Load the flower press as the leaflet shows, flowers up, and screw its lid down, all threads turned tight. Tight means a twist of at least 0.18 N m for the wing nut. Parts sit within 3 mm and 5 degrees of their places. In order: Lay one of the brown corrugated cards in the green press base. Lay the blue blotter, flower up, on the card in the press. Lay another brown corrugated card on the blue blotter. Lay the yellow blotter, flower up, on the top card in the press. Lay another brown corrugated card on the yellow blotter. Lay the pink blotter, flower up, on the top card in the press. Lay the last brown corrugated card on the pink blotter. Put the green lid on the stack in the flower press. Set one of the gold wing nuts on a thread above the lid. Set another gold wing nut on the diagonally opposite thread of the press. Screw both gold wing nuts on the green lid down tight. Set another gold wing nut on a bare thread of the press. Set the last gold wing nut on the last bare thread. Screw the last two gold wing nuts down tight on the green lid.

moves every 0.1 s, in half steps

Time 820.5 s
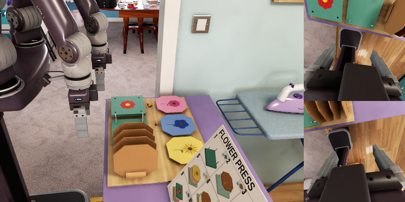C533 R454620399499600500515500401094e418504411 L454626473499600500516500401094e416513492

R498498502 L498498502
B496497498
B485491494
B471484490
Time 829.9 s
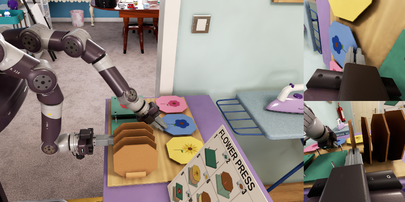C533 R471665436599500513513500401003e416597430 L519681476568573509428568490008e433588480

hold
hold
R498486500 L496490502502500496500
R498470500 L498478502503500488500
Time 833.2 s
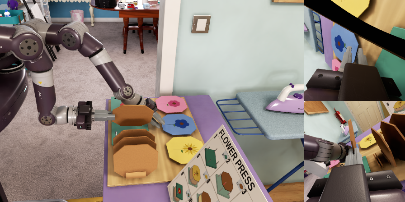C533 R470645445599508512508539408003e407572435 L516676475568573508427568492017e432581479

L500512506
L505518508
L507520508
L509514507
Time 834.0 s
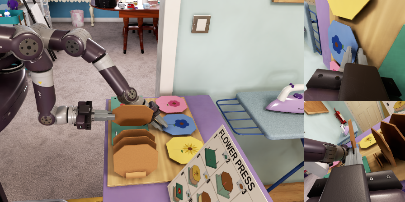C533 R470645445599508512508539408003e407572435 L519681477568573508427568492017e434588481

L502498500500498498483
hold
L498498500500500500500
hold
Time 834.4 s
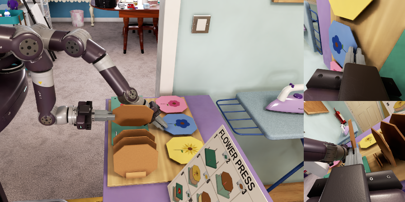C533 R470645445599508512508539408003e407572435 L520681477568573508428569491009e434588481

hold
L496500500
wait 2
L496490502502500496500
L496478502501500488500
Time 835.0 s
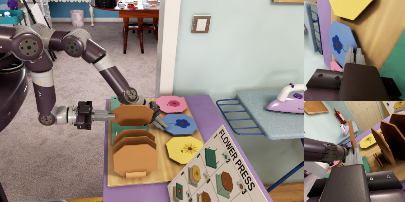C533 R470645445599508512508539408003e407572435 L520680477569572509429570492008e433588480

L498462502503500480500
L496448502504500472500
L492432499504500468500
R498498500502500500500 L486422499504500468500
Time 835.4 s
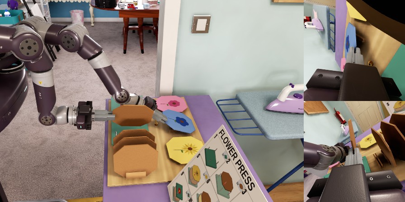C533 R470645445599508512508539408003e407572435 L520670477582556510444583493003e431582480

R496500506510502503500 L475428508504500472500
R495504514521504509500 L462438523502500476500
R494506525533508514500 L447456542501500486500
R494510531543510517500 L432474559502498494500
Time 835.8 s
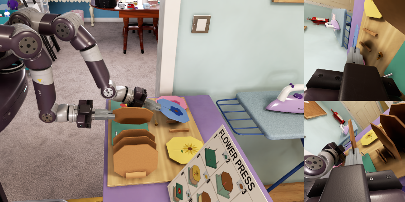C533 R470646448599512510502553415003e405571437 L512657481590542510459591495002e427572482

R493510535547510519500 L427484566502498496500
R493510535549510518500 L423488568
R495510534549512518500 L423488570502498498500
R494510532547512519500 L425488570
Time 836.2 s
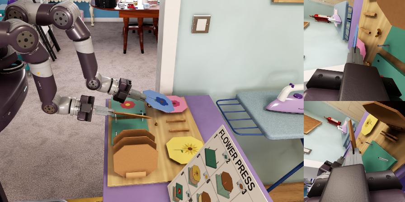C533 R469649456597522507487579440003e401569441 L495654495591540510460592495002e423565490

R492512533547510519500 L425488568502498498500
R492510533547510517500 L425488568
R493510535547510517500 L425488568502498498500
R493510535545510517500 L428488563
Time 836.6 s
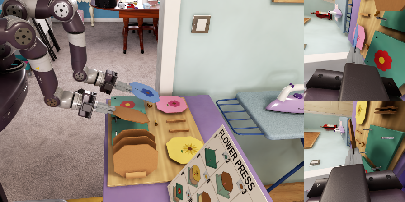C533 R468652463594532509471592474003e399567443 L479652509592539511461592495002e419561502

R494506527539508515500 L444492550502498498500
R495504518527504510500 L462494535
R497502508514502505500 L481494519
R498500500 L492496507
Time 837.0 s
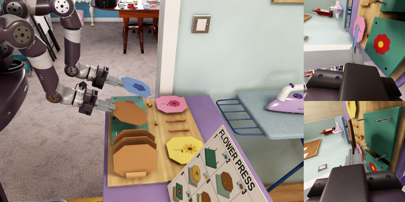C533 R467653468592537512463593495003e398567443 L470651517592538511462592495002e416560510

hold
hold
L498498498
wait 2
R498498496
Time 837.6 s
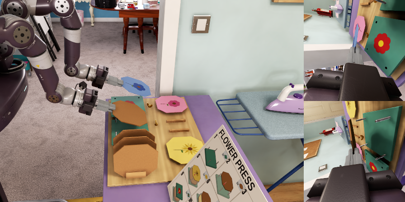C533 R467653468592537512463593495003e398566443 L470651517592538512462592495002e416560510

hold
hold
hold
R500508498
R502520498
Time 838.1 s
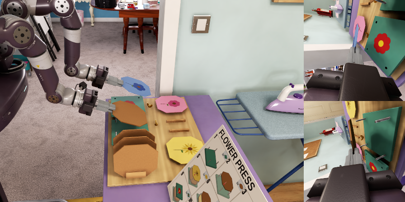C533 R467654468592537512463593495003e398567443 L470651517592538512462592495002e416560510

R504532498
R504538498500500502500
R502534498
R500530498500500500500
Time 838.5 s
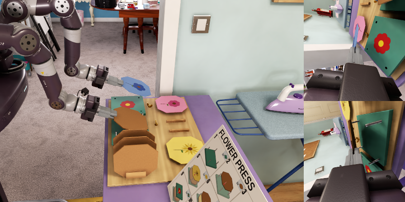C533 R468662468592538512462592495003e401574445 L470651517592538512462592495002e416560510

R498528498
R498526500
R496528498500500500500
R492532497
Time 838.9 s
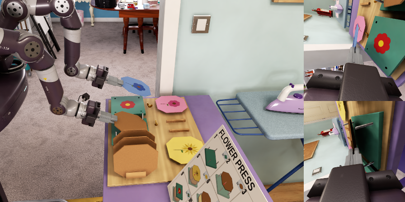C533 R468668468592538512463593495003e402580446 L470651517592538512462592495002e416560510

R490534497
R490536497
R494528498
R496518498500500504510
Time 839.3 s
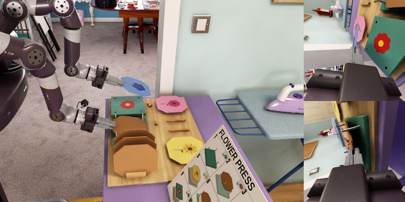C533 R466675467592537512464593495005e402587448 L470651517592538512462592495002e416560510

R498510498500500504508
R498502498500500502500
hold
R498496498
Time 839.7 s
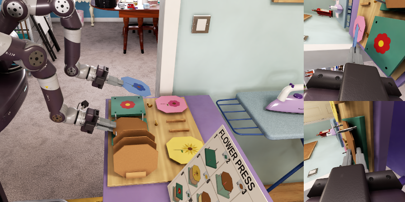C533 R466677467592538511462592495013e402587448 L470651517592538512462592495002e416560510

hold
hold
hold
R494500498
R488502497
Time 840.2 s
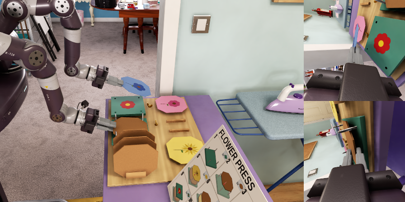C533 R466677467592538511462592495013e402587448 L470651517592538512462592495002e416560510

R480500495
R473494494498500498500
R471484484490498497500
R474478474479496493503
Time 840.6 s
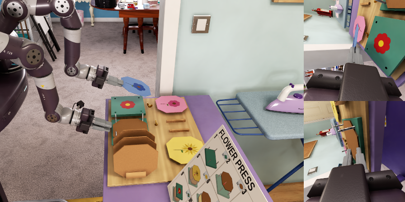C533 R461675466592538511463593492013e399586449 L470651517592538512462592495002e416560510

R487480459465492487500
R502484446451490482500 L498498494
R508488439442490480500 L499498480
R508488441442490480500 L497500460
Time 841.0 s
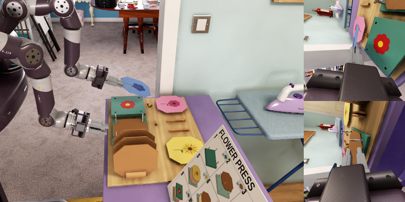C533 R460672456595530506476588458016e401586447 L470651516592538512462592495002e416560508

R506488441442488480500 L493500430
R506486439444488480504 L491502406
R506486439444490480500 L490502394500500498500
R506488441442490480500 L490502390
